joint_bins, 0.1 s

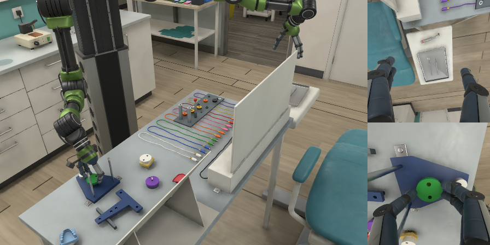R joints 21 0 101 28 -71 136, 504 -325 45, 0 1 -100, -93 -37 0, 47, tips 0 -32 145, 12 32 147, -12 32 146. L joints 50 81 2 -29 -112 -48, 472 757 295, -1 0 -100, -99 -10 1, 126, tips 0 75 145, 12 -74 147, -12 -74 147. Torso joints 726. Base. Camera 1492 -518 909, -71 44 -55, 55 83 -3

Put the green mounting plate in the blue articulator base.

128 128 127 128 129 128 64 128 128 128 128 128 128 128 128 128 128 128 128 128 128 128 255 128 128 128 128 128 128 128 128 128 128 128 128 128
